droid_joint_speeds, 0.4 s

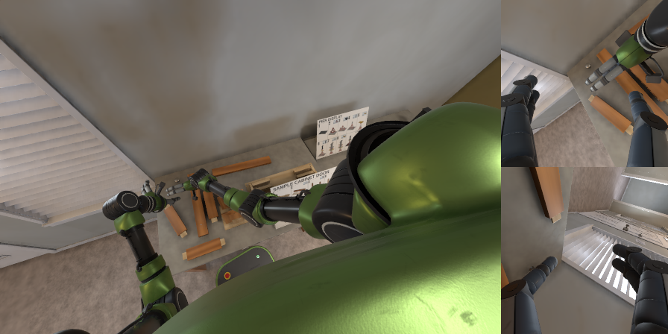R joints -25 23 50 8 -44 -65, 616 143 173, 31 84 -45, -25 53 81, 80, tips 0 -49 146, 12 48 147, -12 48 147. L joints 2 -1 114 29 -104 31, 552 168 326, 69 -11 -72, -62 -60 -51, 126, tips 0 75 145, 12 -74 147, -12 -74 147. Torso joints 816. Base. Camera 93 -32 1047, 45 -25 -85, -48 -88 0

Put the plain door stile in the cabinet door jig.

[0.00, -0.01, 0.02, -0.01, -0.01, 0.01, 0.37, 0.000, 0.000, 0.000, 0.000, 0.000, 0.000, 0.000, 0.000, 0.000, 0.00, -0.01, 0.01, 0.00, 0.00, 0.00, 0.00, 0.000, 0.000, 0.000, 0.000, 0.000, 0.000, 0.000, 0.000, 0.000, 0.000, 0.116, -0.281, 0.045]
